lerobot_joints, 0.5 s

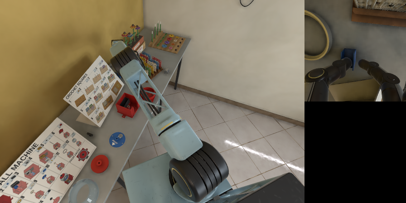R joints -11 77 -24 43 31 59 139, 1007 57 46, 10 6 -99, -85 -51 -12, 13, tips 0 -20 176, 30 125 157, 0 17 178, -30 125 157. Torso joints 626. Base. Camera 9 175 919, 56 -23 -80, -38 -93 0
{"j1.pos": -10.7, "j2.pos": 76.9, "j3.pos": -23.9, "j4.pos": 43.1, "j5.pos": 31.2, "j6.pos": 58.6, "j7.pos": 139.1, "grip.pos": 9, "thumb_x.pos": 0.0, "thumb_y.pos": -19.7, "thumb_z.pos": 176.2, "index_x.pos": 30.3, "index_y.pos": 124.7, "index_z.pos": 157.0, "middle_x.pos": 0.0, "middle_y.pos": 17.0, "middle_z.pos": 178.2, "ring_x.pos": -30.3, "ring_y.pos": 125.0, "ring_z.pos": 156.7, "t1.pos": 625.8, "forward.pos": 0.0, "left.pos": 0.0, "turn_left.pos": 0.0}

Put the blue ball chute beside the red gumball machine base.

{"j1.pos": -10.6, "j2.pos": 77.5, "j3.pos": -23.8, "j4.pos": 42.7, "j5.pos": 31.3, "j6.pos": 58.2, "j7.pos": 139.1, "grip.pos": 5, "thumb_x.pos": 0.0, "thumb_y.pos": -15.2, "thumb_z.pos": 176.0, "index_x.pos": 30.3, "index_y.pos": 125.0, "index_z.pos": 157.2, "middle_x.pos": 0.0, "middle_y.pos": 13.0, "middle_z.pos": 178.2, "ring_x.pos": -30.3, "ring_y.pos": 125.1, "ring_z.pos": 156.9, "t1.pos": 625.6, "forward.pos": 0.0, "left.pos": 0.0, "turn_left.pos": 0.0}
